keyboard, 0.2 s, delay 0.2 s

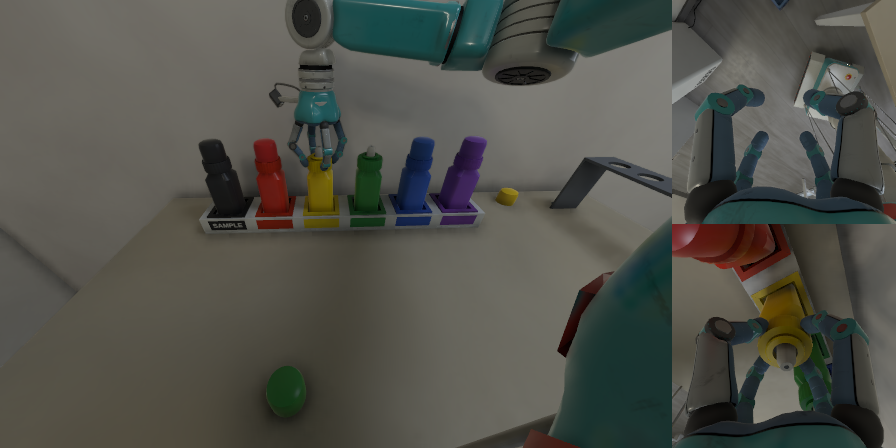R -34 181 445, -1 100 1, 93 1 36, 44, tips 0 -28 122, 30 0 122, 0 29 122, -28 0 122. L -471 87 -197, 2 100 -2, -13 2 99, 54, tips 0 34 123, 34 0 123, 0 -33 123, -34 0 123. Base. Head -38 38. Camera 336, 0 62 79, 100 0 0

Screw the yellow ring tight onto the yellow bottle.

R> x14 thumb 0 -22 14 index 30 -1 26 middle 0 30 27 ring -29 -1 24
